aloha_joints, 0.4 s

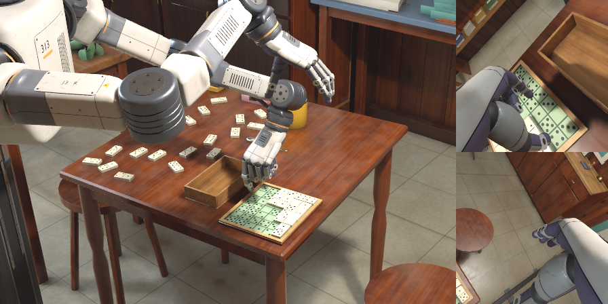R joints 90 14 -76 86 -126 91 -113, 625 17 374, 0 0 -100, 100 0 0, 96, tips 15 -12 123, 21 106 124, 4 106 125, -13 107 122, -28 104 102. L joints 48 30 -55 70 82 -94 -101, 527 186 61, 8 10 -99, 65 75 13, 38, tips 15 -10 124, 15 -83 125, 6 -44 74, -10 -40 66, -22 -39 59. Torso joints 736. Base. Camera 687 -1289 983, -14 86 -49, 99 13 -5
[0.845, 0.516, -0.952, 1.220, 1.429, -1.634, -1.761, 0.40, 0.015, -0.010, 0.124, 0.015, -0.083, 0.125, 0.006, -0.044, 0.074, -0.010, -0.040, 0.066, -0.022, -0.039, 0.059, 1.570, 0.240, -1.321, 1.497, -2.199, 1.586, -1.970, 1.00, 0.015, -0.012, 0.123, 0.021, 0.106, 0.124, 0.004, 0.106, 0.125, -0.013, 0.107, 0.122, -0.028, 0.104, 0.102, 0.736, 0.000, 0.000, 0.000]

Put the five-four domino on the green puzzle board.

[0.817, 0.644, -1.031, 1.432, 1.466, -1.813, -2.087, 0.40, 0.015, -0.010, 0.124, 0.015, -0.083, 0.125, 0.006, -0.044, 0.073, -0.010, -0.040, 0.066, -0.021, -0.039, 0.059, 1.571, 0.239, -1.321, 1.497, -2.199, 1.587, -1.970, 1.00, 0.015, -0.012, 0.123, 0.021, 0.106, 0.124, 0.004, 0.106, 0.125, -0.013, 0.107, 0.122, -0.028, 0.104, 0.102, 0.736, 0.000, 0.000, 0.000]
